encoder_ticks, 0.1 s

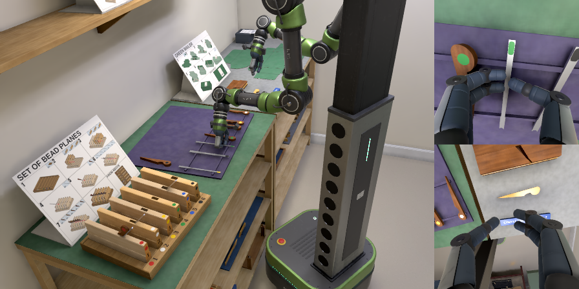R joints -11 17 91 43 -107 88, 553 -54 173, 11 5 -99, 41 -91 0, 24, tips 0 -21 145, 12 20 146, -12 20 146. L joints 18 -14 99 -37 -96 -74, 314 360 7, 2 -3 -100, -57 82 -3, 2, tips 0 11 126, 12 -8 129, -12 -8 129. Torso joints 830. Base. Camera -857 1172 972, 69 -46 -55, -60 -80 -8
1925,2244,3081,2532,834,3045,24,0,-21,145,12,20,146,-12,20,146,2253,1885,3180,1633,954,1210,2,0,11,126,12,-8,129,-12,-8,129,830,0,0,2048

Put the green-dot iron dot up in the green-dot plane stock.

1925,2243,3083,2533,834,3046,24,0,-21,145,12,20,146,-12,20,146,2253,1880,3207,1632,935,1196,0,0,3,124,12,-2,126,-12,-2,127,830,0,0,2048
